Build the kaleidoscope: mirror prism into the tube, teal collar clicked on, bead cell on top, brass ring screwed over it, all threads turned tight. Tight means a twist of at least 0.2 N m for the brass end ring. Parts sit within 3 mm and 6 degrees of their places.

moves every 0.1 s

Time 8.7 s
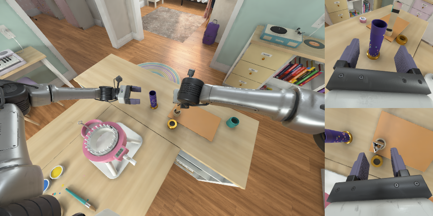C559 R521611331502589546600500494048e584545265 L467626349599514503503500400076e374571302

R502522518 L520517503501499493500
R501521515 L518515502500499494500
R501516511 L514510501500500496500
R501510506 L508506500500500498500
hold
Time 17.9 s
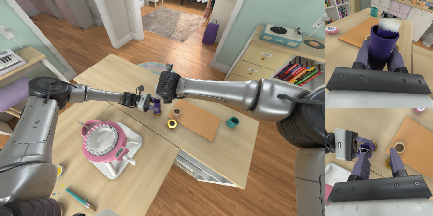C559 R504607334497588547600498509048e571543270 L493633336597505477477500403039e395579314

R553499485499503500500e544491478
R553502485499503500500
R553505486499504500500
R553507486500504500500
R552509486500504500500
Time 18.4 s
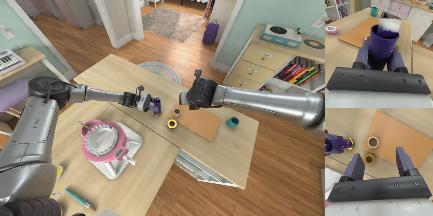C559 R531608326500588547600499502068e593542258 L493633336597505477477500403039e395579314

R552511486500504500500e535504473
R552512487500504501500e533505472
R552513488500503500500e532507471
R552514488499503500500e530510471
R551515488499504500500e528509470
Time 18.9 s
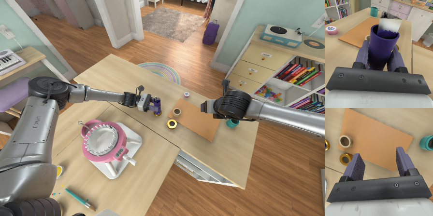C559 R558614320502588547600499496068e610545243 L493633336597505477477500403039e395579314

R551516488500504500500
R551518489500504500500
R550520489500504500500
R549521490500504500500e518512474
R547524492500503500500e514513479
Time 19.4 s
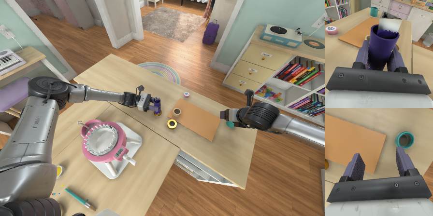C559 R583624314505588546599500489068e622552229 L493633336597505477477500403039e395579314

R545526493500503500500e512513481
R534527496500503500500
R522523499500503500500
R510515500
hold
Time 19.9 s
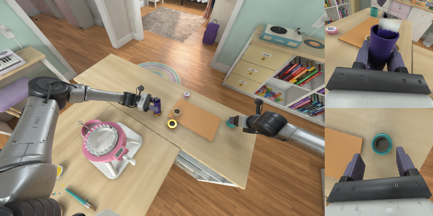C559 R598635312507589546599500485068e625559224 L493633336597505477477500403039e395579314

hold
hold
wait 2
R502510506
R504520511
R505527514
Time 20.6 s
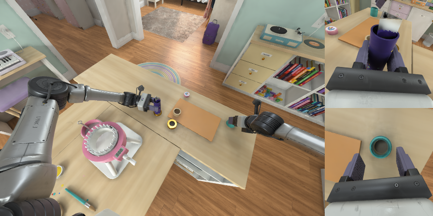C559 R600639315507589546599500485068e625561226 L493633336597505477477500403039e395579314

R505526514
R504524513500499500500e492512516
R503519510
R502511506
hold
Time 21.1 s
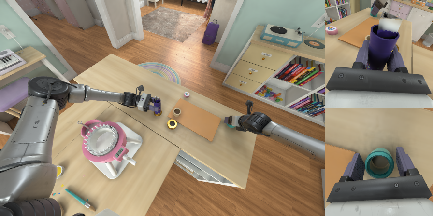C559 R601650320506589546599500486068e621567233 L493633336597505477477500403039e395579314

R500500500
R500499500500500500474
R500500500
hold
hold
hold
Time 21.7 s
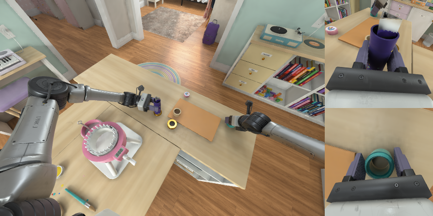C559 R601650320506589546599500486055e621567233 L493633336597505477477500403039e395579314

hold
hold
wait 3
R496488501
R489475502
R476467505500498500500
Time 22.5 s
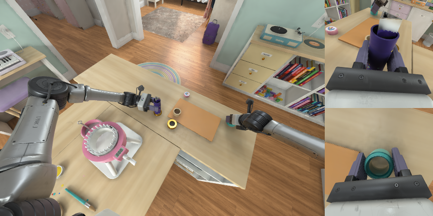C559 R599645321507589546599500486052e621565233 L493633336597505477477500403039e395579314

R463468506500496500500e492479510
R454470508500495500500
R451473509500495500500
R450476509500495500500
R450477508500495500500e481485522
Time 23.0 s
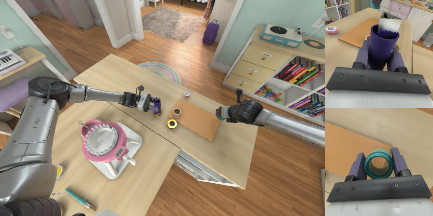C559 R577631325503588546600500494052e616556240 L493633336597505477477500403039e395579314

R450477508500495500500e479483522
R449478509500495500500
R449480509500495500500
R448481509500495500500
R448482509500495500500e470488524
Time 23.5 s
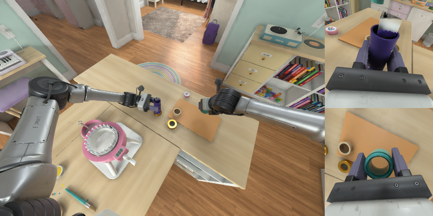C559 R551620329499588547600500502052e604550252 L493633336597505477477500403039e395579314

R448483509500495500500
R447483510500495500500
R448484509500496501500
R447485509500495500500e464494521
R447486509500495500500e461493520
